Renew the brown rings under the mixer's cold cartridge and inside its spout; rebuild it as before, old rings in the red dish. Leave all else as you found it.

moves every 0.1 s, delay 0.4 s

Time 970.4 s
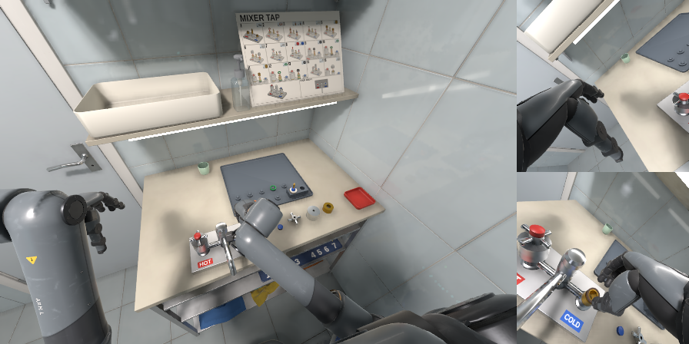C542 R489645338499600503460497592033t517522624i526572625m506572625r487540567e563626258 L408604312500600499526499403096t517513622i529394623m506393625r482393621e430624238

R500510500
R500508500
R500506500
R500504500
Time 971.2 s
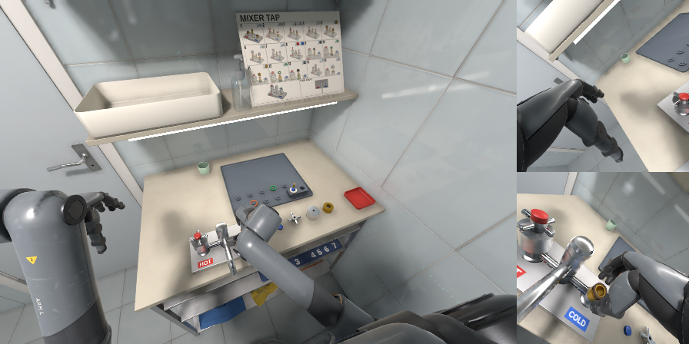C542 R490652338499600502459498591045t517516624i526578625m506577625r487540567e564626257 L408604312500600499526499403096t517513622i529394623m506393625r482393621e430624238

R500500500
Rt500505500i500495500m500495500
Rt500504500i500495500m500494500
Rt500504500i500495500m500495500
Rt500504500i500495500m500494500
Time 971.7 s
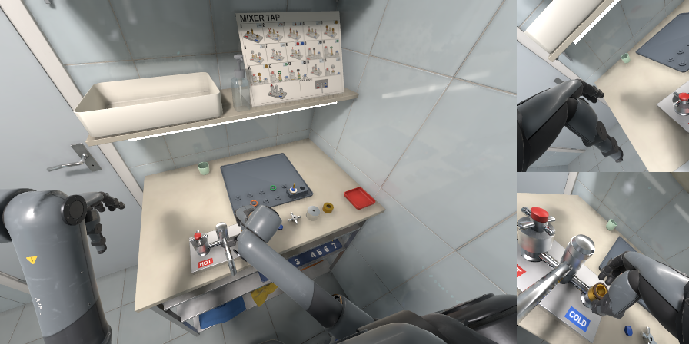C542 R490652338499600502459498591038t517519624i526574625m506574625r487540567e564626257 L408604312500600499526499403096t517513622i529394623m506393625r482393621e430624238

Rt500504500i500495500m500494500
Rt500502500i500499500m500499500
Rt500507498i500498499m500498498r500500499
Rt501511498i500497499m500496498r500500497
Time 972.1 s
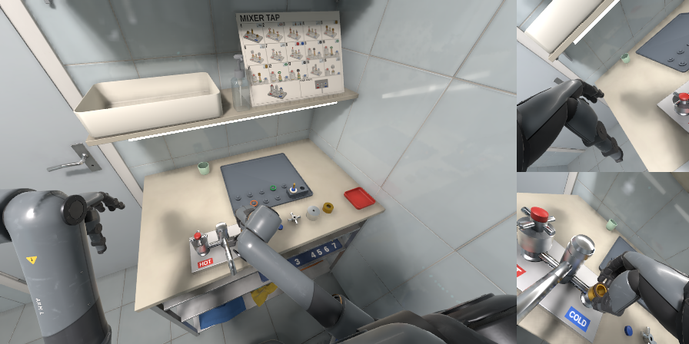C542 R490652338499600502459498591028t517523624i525569625m506568625r487540567e564626257 L408604312500600499526499403096t517513622i529394623m506393625r482393621e430624238

R500499500t501512497i500495499m500495498
R500498500t501512498i499494499m500494498r500500497
R500496500i499493499m500493498r500500497
R500494500r500500497
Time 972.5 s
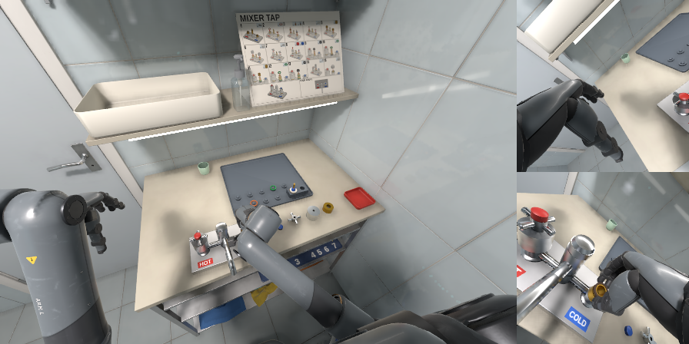C542 R490652338499600502459498591026t517524623i525568625m506567625r487540565e564626257 L408604312500600499526499403096t517513622i529394623m506393625r482393621e430624238

R502491501r500500497
R506487502
R516487506t501512497r500501497
R528491512
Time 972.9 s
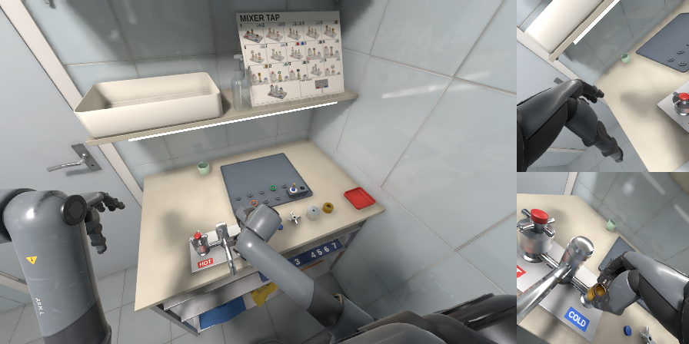C542 R490651338499600502459498591025t517525624i525567625m506566625r487540561e563626257 L408604312500600499526499403096t517513622i529394623m506393625r482393621e430624238

R539495516500501500500
R546497519500502500500m500494498r500501499
R549498521500502500500
R550498521500502500500
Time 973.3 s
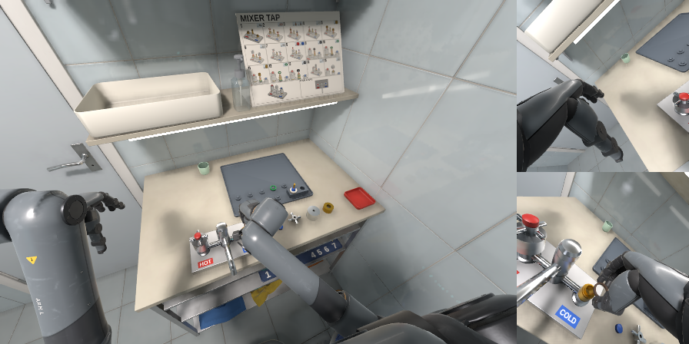C542 R497646341499600502459498591025t517525624i525567625m506566625r487541558e567626258 L408604312500600499526499403096t517513622i529394623m506393625r482393621e431624239

R550499521500502500500
R550499521501502500500
R550499521501503500500
R550499521500503499500
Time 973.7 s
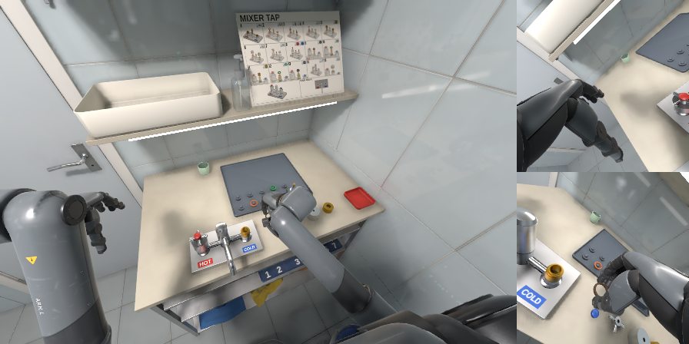C542 R517645350499600502462498592025t517525624i525567625m506566625r487542557e576623257 L408604312500600499526499403096t517513622i529394623m506393625r482393621e430624238

R550499521500502499500
R549500521500502500500
R549501521500502500500
R550501522500502500500
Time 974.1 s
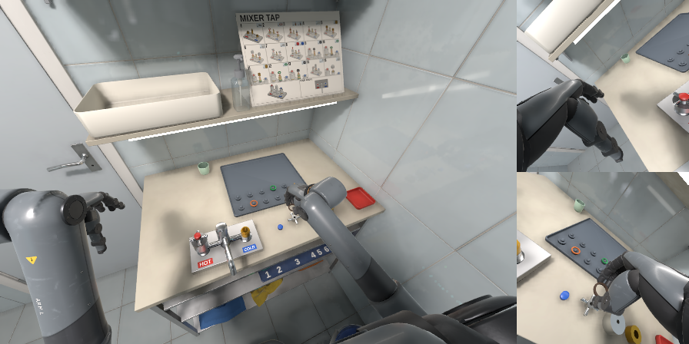C542 R540644359499600502465497594025t517525624i525567625m506566625r487542557e585620257 L408604312500600499526499403096t517513622i529394623m506393625r482393621e430624238

R550503522500503500500
R549507521
R548510520501502500500
R548512520501503500500
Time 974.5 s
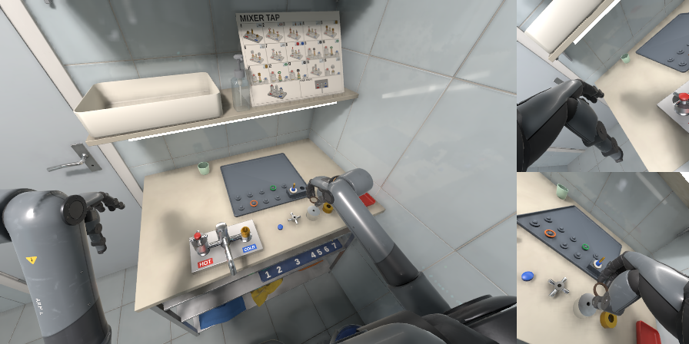C542 R562645368499600502468498595025t517525624i525567625m506566625r487542557e592615261 L408604312500600499526499403096t517513622i529394623m506393625r482393621e430624238

R548514520
R548515521500502499500
R546514520500502499500
R542513518501502500500
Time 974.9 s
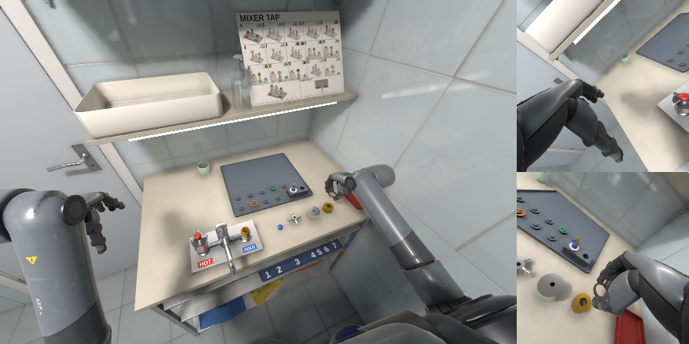C542 R583649377498600502472497596025t517525624i525567625m506566625r487542557e596611266 L408604312500600499526499403096t517513622i529394623m506393625r482393621e430624238

R535512515
R528512512
R518509507
R507504503
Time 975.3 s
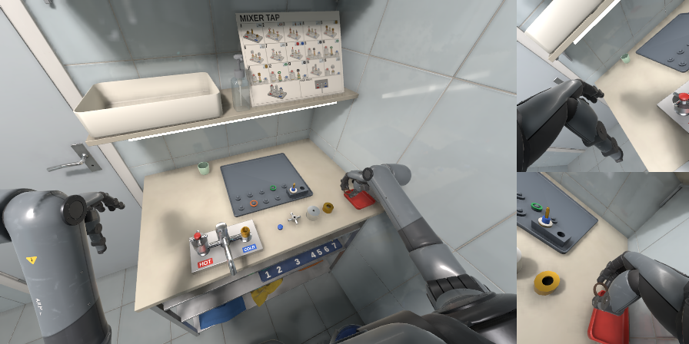C542 R603655386498600502474498597025t517525624i525567625m506566625r487542557e598606274 L408604312500600499526499403096t517513622i529394623m506393625r482393621e430624238

R501501500
hold
hold
hold
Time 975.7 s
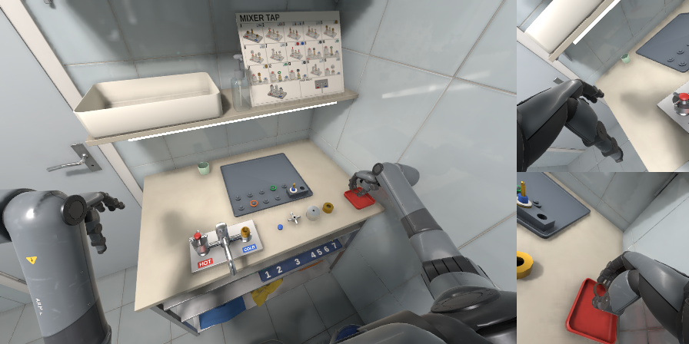C542 R612659389498600503474497597025t517525624i525567625m506566625r487542557e597603280 L408604312500600499526499403096t517513622i529394623m506393625r482393621e430624238

R502500492500501499500
R504500485500502499500
R503499488500502500500
hold
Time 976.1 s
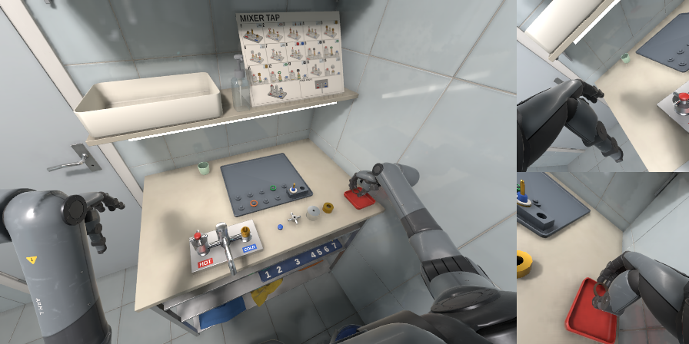C542 R612659389499600503474497597025t517525624i525567625m506566625r487542557e597603280 L408604312500600499526499403096t517513622i529394623m506393625r482393621e430624238

R500500500
hold
hold
hold
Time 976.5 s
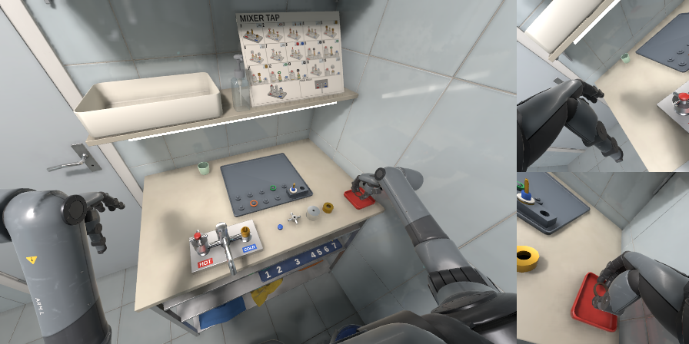C542 R613659385500600503477497597025t517525624i525567625m506566625r487542557e599605276 L408603313500600499526499403096t517513622i529394623m506393625r482393621e430624239

R500505500
R500511501
R499514501
R500512500
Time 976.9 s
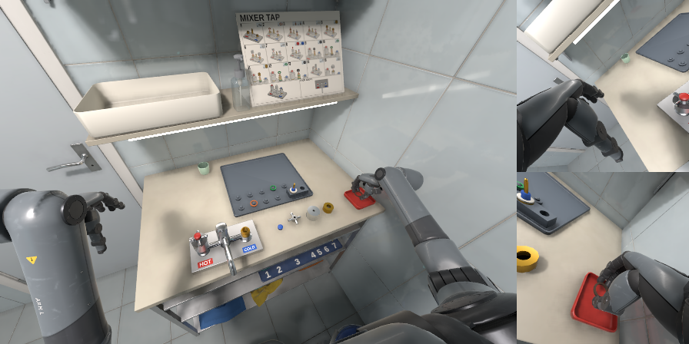C542 R613659385500600503477497597025t517525624i525567625m506566625r487542557e599605275 L408604312500600499526499403096t517513622i529394623m506393625r482393621e430624238

R500509500
R500507500
R500505500
R500503500
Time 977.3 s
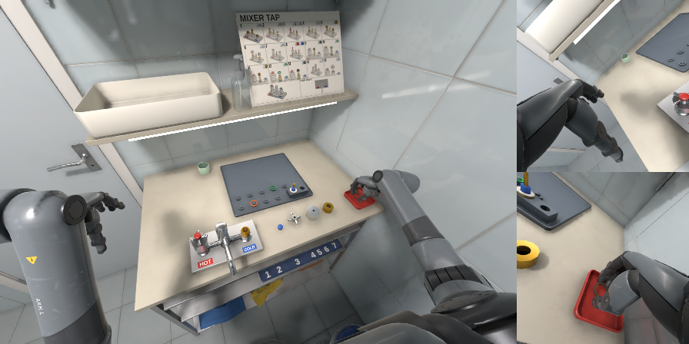C542 R613664385500600502477498597025t517525624i525567625m506566625r487542557e597605276 L408604312500600499526499403096t517513622i529394623m506393625r482393621e430624238

hold
Rt500512498i500494498m500495499r500501499
hold
hold
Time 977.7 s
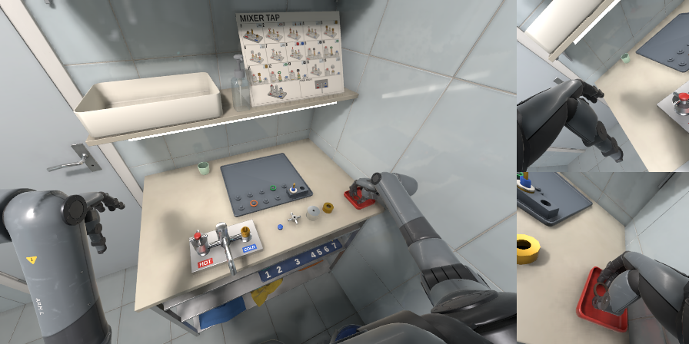C542 R613666385500600503477497597025t517525624i525567625m506566625r487542557e597606277 L408604312500600499526499403096t517513622i529394623m506393625r482393621e430624238

R500501500t500506499i500497500m500497499
Rt501500500i500500501m500500499r500499501
Rt500499500i500501500m500501500
Rt500498500i500501500m500501500
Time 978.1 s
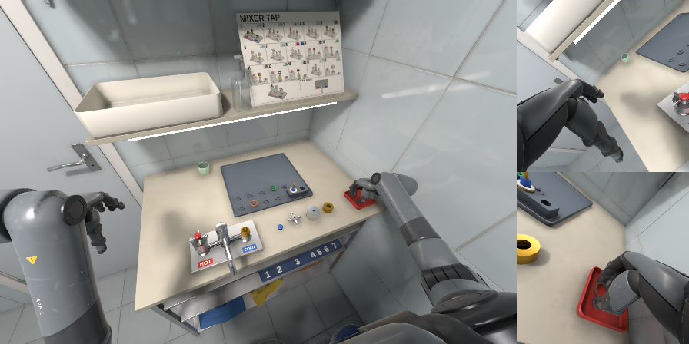C542 R613666385500600503477497597025t517525624i525567625m506566625r486543556e597606277 L408604312500600499526499403096t517513622i529394623m506393625r482393621e431624239

Rt500497500i500502500m500502500
Rt500497500i500502500m500502500
Rt500492499i501506499m500508499r500499503
Rm500506499r500499505
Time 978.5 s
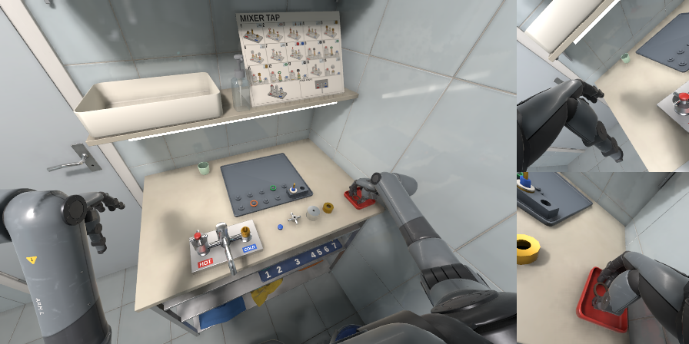C542 R613666385500600503477497597028t517524624i526569625m506568625r487542557e597606277 L408604312500600499526499403096t517513622i529394623m506393625r482393621e430624238

Rt500493500i500503500r500498506
Rt500495500r500499506
R500495500
R500487500m500502501
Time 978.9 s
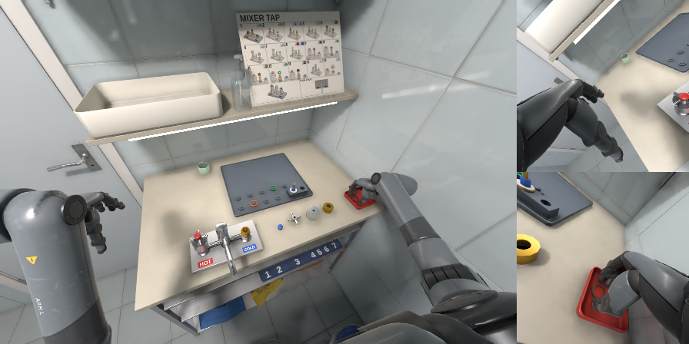C542 R613666385500600502477498597039t517518623i526574625m506573624r487541560e597606277 L408604312500600499526499403096t517513622i529394623m506393625r482393621e430624238

R496480500t500503501m500501501r500500501
R489478499t500504501r500500501
R479479498500502500500m500499500
R467479498500504500500t500502500
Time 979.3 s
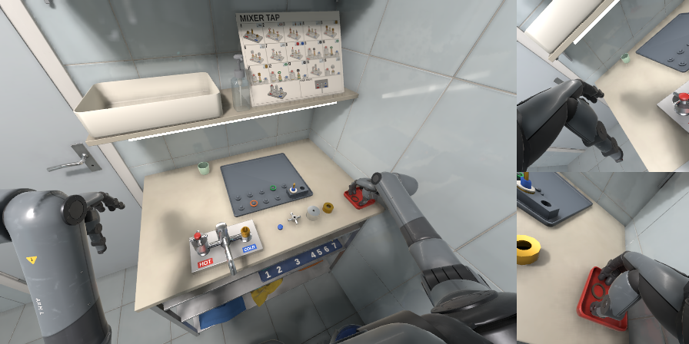C542 R613664385500600502477498597045t517514623i526575625m506575624r487540566e597605276 L408604312500600499526499403096t517513622i529394623m506393625r482393621e430624238

R458480497499507501500
R453479497499510501500
R451479497500511500500
R451480497500512500500
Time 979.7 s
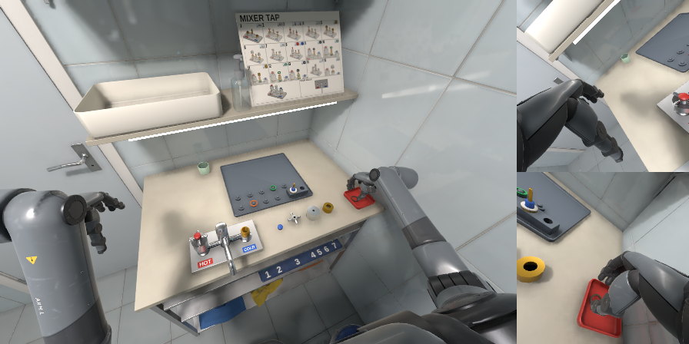C542 R604655385500600503480497598041t517517624i526575625m506575625r487540567e598607273 L408603312500600499526499403096t517513622i529394623m506393625r482393621e430624238

R450482497500512501500
R448486497500512501500
R447491498499512500500
R447495497499512500500
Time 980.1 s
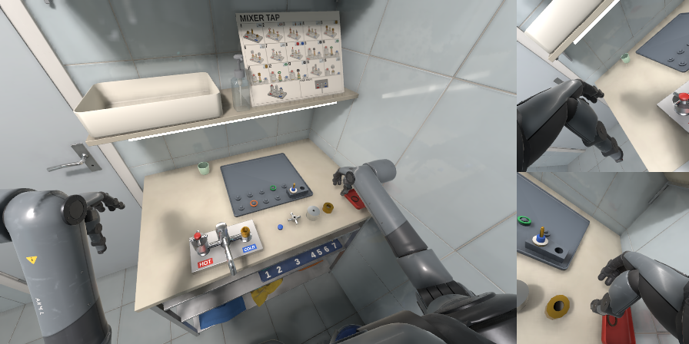C542 R583646383500600503496497600040t517518624i526575625m506575625r487540567e592613271 L408604312500600499526499403096t517513622i529394623m506393625r482393621e430624239

R447498497500512500500
R447500497500512500500
R447503497500512500500
R448508497500512500500
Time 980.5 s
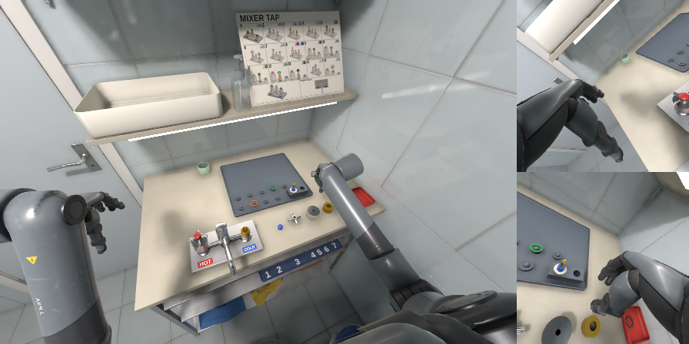C542 R560641382500600503515498599040t517518624i526575625m506575625r487540567e580618274 L408604312500600499526499403096t517513622i529394623m506393625r482393621e430624238

R449513498499512500500
R450517498499512501500e466499510
R450519497500512501500e477495515
R450520496500512500500e484491520
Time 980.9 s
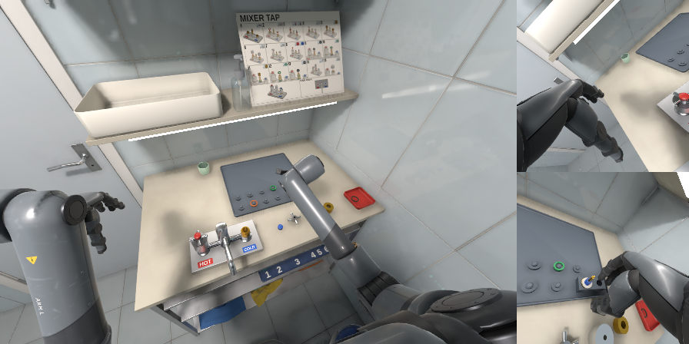C542 R537643381500600503533497594040t517518624i526575625m506575625r487540567e565621278 L408604312500600499526499403096t517513622i529394623m506393625r482393621e430624238

R454520497500511500500e483489521
R458519498500508501500e485487522
R464517498500505501500e489487520
R473515498e491489516
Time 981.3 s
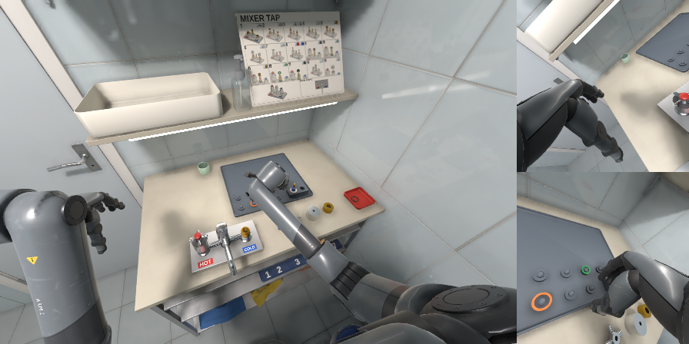C542 R515651380501600503550497587040t517518624i526575625m506575625r487540567e554619285 L408604312500600499526499403096t517513622i529394623m506393625r482393621e431624238

R483511498500501500500e493493509
R493505499e497498504
hold
hold
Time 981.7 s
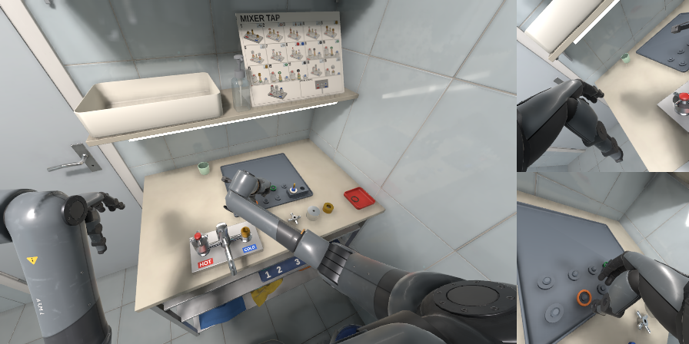C542 R499659379501600503557497582040t517518624i526575625m506575625r487540567e548614293 L408604312500600499526499403096t517513622i529394623m506393625r482393621e431624238

hold
R501505501t500498500i500503500m500502500
R500510501
R500512500
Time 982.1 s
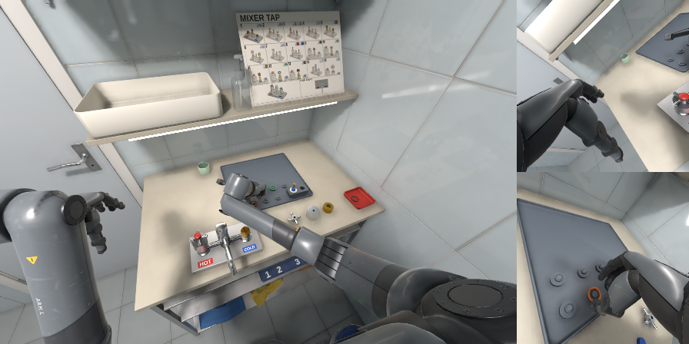C542 R497660379501600503557497582040t517518624i526575625m506575625r487540567e547613294 L408604312500600499526499403096t517513622i529394623m506393625r482393621e430624238

R500511500
R500509500
R500506500
R500505500
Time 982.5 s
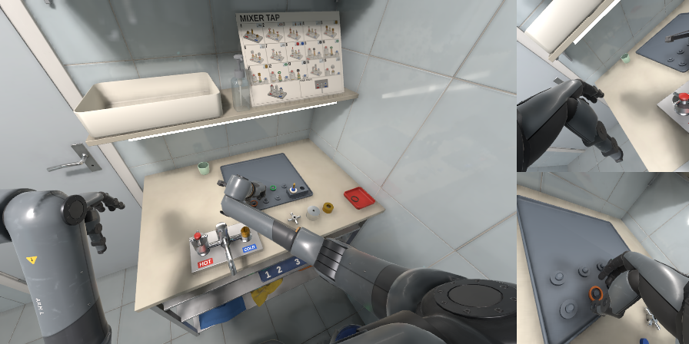C542 R497663380501600503557497582044t517517624i526578625m506577625r487540567e547613294 L408604312500600499526499403096t517513622i529394623m506393625r482393621e430624238

R500504500
hold
hold
hold
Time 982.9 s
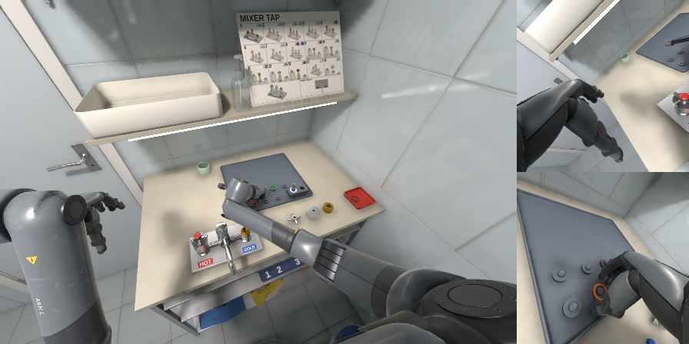C542 R497667380501600503557497582044t517516624i526578625m506577625r487540567e546613294 L408604312500600499526499403096t517513622i529394623m506393625r482393621e430624238

Rt500506500i499494500m500494500
hold
Ri499494500m500494500
R501502500500500500500t500505500i499494500m500494500
Rt500505500i499494500m500494500
Rt501505500i499493500m500494500
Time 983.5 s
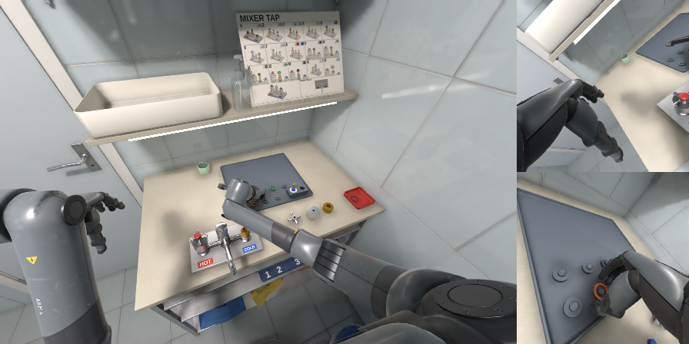C542 R497667380500600503557497582040t516518624i526575625m506574625r487540567e546613294 L408604312500600499526499403096t517513622i529394623m506393625r482393621e430624239

Rt501506500i499493500m500494500
Rt501503499i500498499m500498499
Rt501508498i500497498m500497498r500500499
Rt501513497i500496498m500496497r500500497
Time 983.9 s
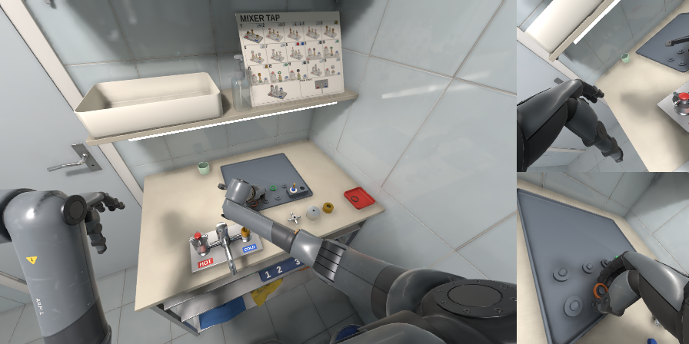C542 R497667380500600503557498582029t516521624i525567625m506567625r487540567e546613294 L408604312500600499526499403096t517513622i529394623m506393625r482393621e431624239

Rt501515497i500494499m500495498
Rr500500497
R501500500r500500497
R501498500m500494498r500500497
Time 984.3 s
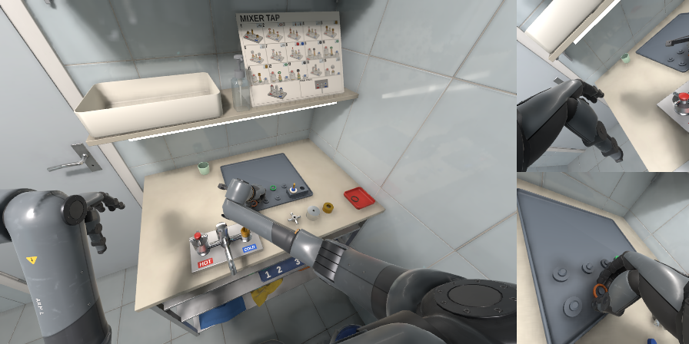C542 R497667380500600503557498582026t517522624i525565624m506565625r487540566e546613294 L408604312500600499526499403096t517513622i529394623m506393625r482393621e430624239

R501495500i499493498r500500497
R500492500
R500487498500499500500r500501497
R499481494500497500500
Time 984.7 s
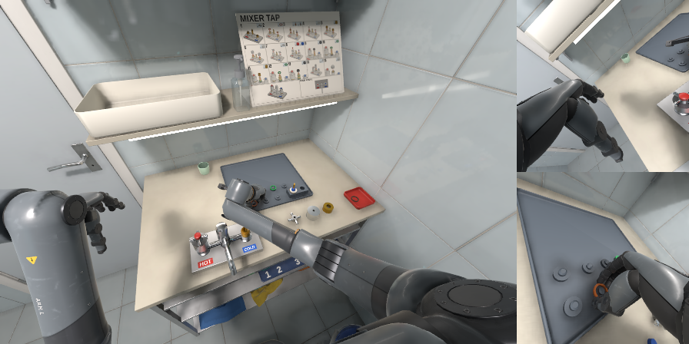C542 R497667380500600503557498582025t517523623i525565625m506565625r487540562e546613294 L408604312500600499526499403096t517513622i529394623m506393625r482393621e431624238

R498478489500492500500
R498478485500487500500r500501499
R498478483500484499500
R497479482499483499500e522501496
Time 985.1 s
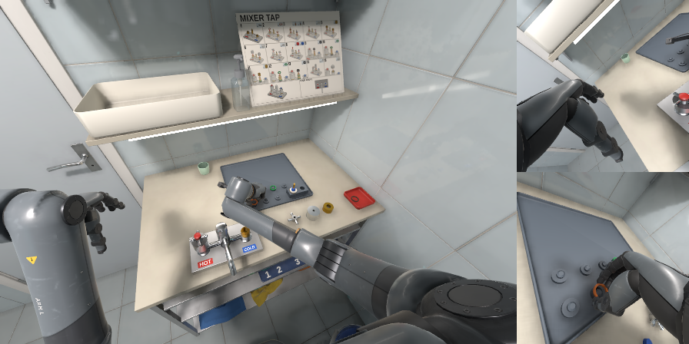C542 R497662379500600503556498583025t517523624i525565625m506565625r487541558e548614293 L408604312500600499526499403096t517513622i529394623m506393625r482393621e431624238

R497480482499482500500
R497482482500482500500
R497485480500483500500
R496488478500483500500
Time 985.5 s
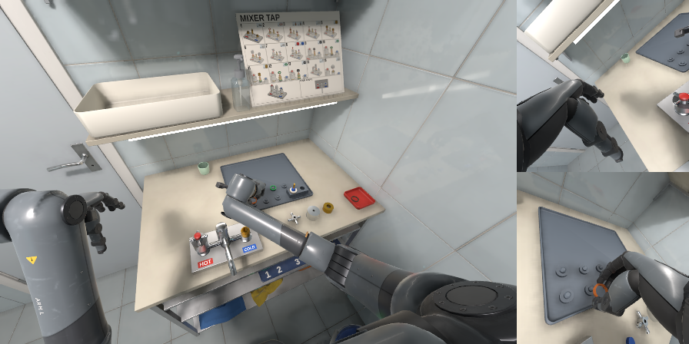C542 R496652372500600503539497592025t517523624i525565625m506565625r487542557e556615291 L408604312500600499526499403096t517513622i529394623m506393625r482393621e430624238

R496492476500482500500
R496496475500483500500
R496499474500483500500
R496502474499483499500
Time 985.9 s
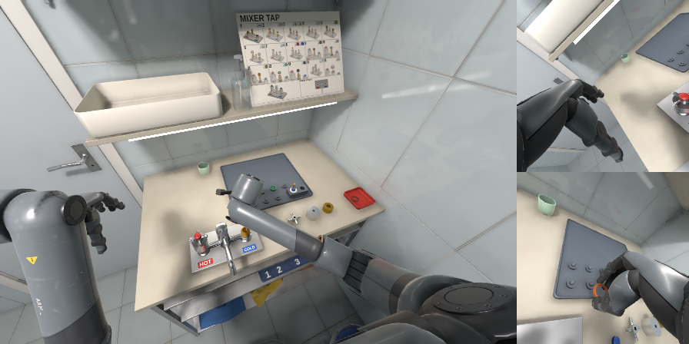C542 R494645364500600503513497599025t517523624i525565625m506565625r487542557e565616287 L408604312500600499526499403096t517513622i529394623m506393625r482393621e431624238

R496503474499483500500
R495503474500482500500e520496493
R495506474500485500500e518496493
R496508476500490500500
